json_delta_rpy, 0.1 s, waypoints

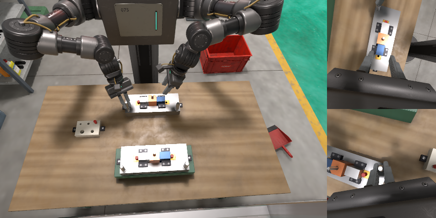R 477 -81 97, 44 24 -87, 49 -87 0, 13. L 436 103 168, -1 -36 -93, -100 1 0, 42. Camera 926 38 836, -49 7 -87, 7 100 3

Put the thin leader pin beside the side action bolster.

{"right": {"position": {"x": 0.2, "y": -0.2, "z": -4.5}, "rotation": {"roll": 0.3, "pitch": -0.1, "yaw": 0.7}, "grip": 0.00}, "left": {"position": {"x": -0.1, "y": -0.4, "z": 0.1}, "rotation": {"roll": 0.0, "pitch": 0.2, "yaw": -0.4}}}
